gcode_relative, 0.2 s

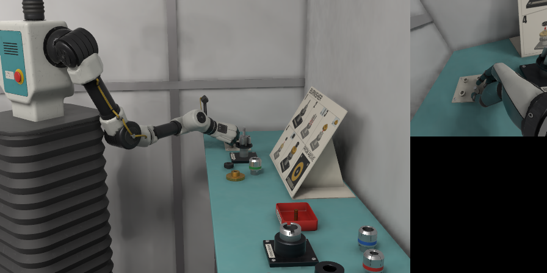R 659 -260 34, 70 37 -62, 47 -88 0, 12, tips 15 28 124, 15 66 126, 7 44 74, -10 40 66, -21 39 59. Base. Camera -884 -1444 578, 73 63 -27, 65 -76 -2

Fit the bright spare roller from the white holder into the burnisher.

G91 G1 X0.0 Y0.0 Z0.0 A0.0 B0.0 C0.0 S11.6
